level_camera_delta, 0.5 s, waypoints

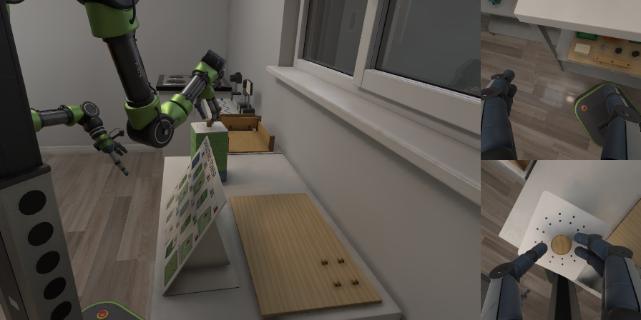R -109 367 1208, 15 97 17, 76 0 -65, 39, tips 0 -29 145, 12 27 147, -12 28 147. L -457 566 1185, 42 84 34, 36 19 -91, 126, tips 0 75 145, 12 -74 147, -12 -74 147. Base. Camera 1513, 2 41 91, 100 -5 0

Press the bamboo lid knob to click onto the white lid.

R486488524499501501499t500500500i500500500m500500500 L500500500500500500500 B500500500
